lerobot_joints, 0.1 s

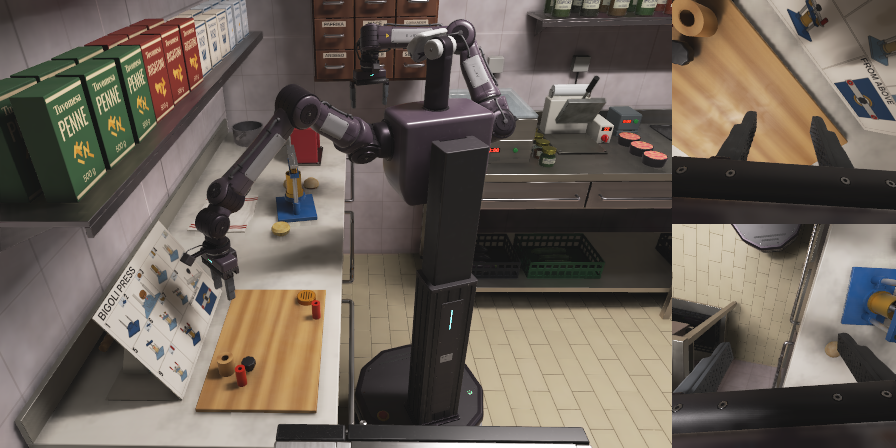R joints 149 -9 -118 72 -77 67 164, 439 74 430, 0 0 -100, 0 100 0, 110. L joints 34 139 -122 85 -14 44 -7, -142 691 151, 0 0 -100, 90 44 0, 56. Torso joints 829. Base. Camera -1238 679 973, 83 -23 -51, -28 -96 -2
{"right_j1.pos": 149.1, "right_j2.pos": -9.2, "right_j3.pos": -118.3, "right_j4.pos": 72.3, "right_j5.pos": -76.7, "right_j6.pos": 66.6, "right_j7.pos": 164.0, "right_grip.pos": 100, "left_j1.pos": 33.6, "left_j2.pos": 138.6, "left_j3.pos": -122.5, "left_j4.pos": 84.9, "left_j5.pos": -13.6, "left_j6.pos": 43.6, "left_j7.pos": -7.5, "left_grip.pos": 51, "t1.pos": 829.2, "forward.pos": 0.0, "left.pos": 0.0, "turn_left.pos": 0.0}

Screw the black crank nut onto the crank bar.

{"right_j1.pos": 149.1, "right_j2.pos": -9.2, "right_j3.pos": -118.3, "right_j4.pos": 72.3, "right_j5.pos": -76.7, "right_j6.pos": 66.6, "right_j7.pos": 164.0, "right_grip.pos": 100, "left_j1.pos": 37.8, "left_j2.pos": 138.1, "left_j3.pos": -131.6, "left_j4.pos": 79.3, "left_j5.pos": -9.0, "left_j6.pos": 46.5, "left_j7.pos": -15.2, "left_grip.pos": 51, "t1.pos": 829.2, "forward.pos": 0.0, "left.pos": 0.1, "turn_left.pos": 0.0}
